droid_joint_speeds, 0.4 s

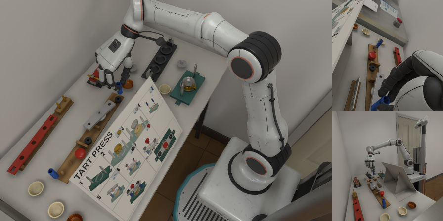R joints 10 21 85 15 89 -124, 637 45 183, 2 5 -100, 25 97 5, 12, tips 22 50 176, 33 82 178, 9 84 177, -14 60 80, -31 59 72. Torso joints 455. Base. Camera 152 467 973, 29 -45 -84, -83 -56 2

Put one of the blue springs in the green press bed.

[0.40, -0.21, 0.21, -0.15, 0.28, -0.39, 1.00, 0.000, 0.000, 0.000, 0.000, 0.000, 0.000, 0.000, 0.000, 0.000, 0.000, 0.000, 0.000, 0.000, 0.000, 0.000, 0.000, 0.000, 0.000, 0.000]
